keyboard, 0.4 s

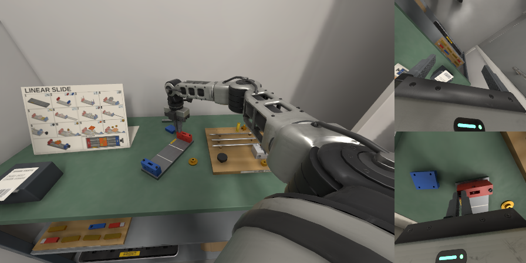R -94 381 543, 0 100 0, 88 0 -48, 7. L -450 143 13, 0 100 0, -73 0 -68, 110. Base. Head -43 36. Camera 444, 0 59 81, 100 0 0

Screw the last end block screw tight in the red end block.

R> a1 e48 x7
